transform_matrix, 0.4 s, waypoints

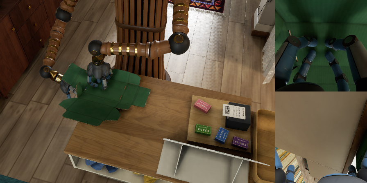R 547 -218 747, 11 91 -39, 73 20 65, 195, tips 0 -137 159, 137 0 162, 1 139 161, -138 0 162. L 550 -118 871, 1 -1 -100, -64 77 -1, 34, tips 0 26 178, 27 0 179, 6 -28 179, -28 0 179. Base. Camera 1537 283 2119, -61 -11 -78, -19 98 1
right matrix: -0.674 0.731 0.106 0.547 0.357 0.196 0.914 -0.218 0.647 0.653 -0.393 0.747; gripper: 0.195; thumb: 0.000 -0.137 0.159; index: 0.137 0.000 0.162; middle: 0.001 0.139 0.161; ring: -0.138 0.000 0.162
left matrix: -0.768 -0.641 0.006 0.550 -0.641 0.768 -0.008 -0.118 0.000 -0.010 -1.000 0.871; gripper: 0.034; thumb: 0.000 0.026 0.178; index: 0.027 0.000 0.179; middle: 0.006 -0.028 0.179; ring: -0.028 0.000 0.179
base: 0.000 0.000 0.000

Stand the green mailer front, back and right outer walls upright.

right matrix: -0.675 0.730 0.104 0.548 0.355 0.198 0.914 -0.218 0.647 0.654 -0.393 0.756; thumb: 0.000 -0.136 0.159; index: 0.139 0.001 0.161
left matrix: -0.763 -0.646 0.002 0.549 -0.646 0.763 0.000 -0.116 -0.002 -0.001 -1.000 0.854; gripper: 0.048; thumb: 0.000 0.032 0.181; index: 0.027 -0.001 0.179; middle: -0.009 -0.036 0.183; ring: -0.029 -0.002 0.179
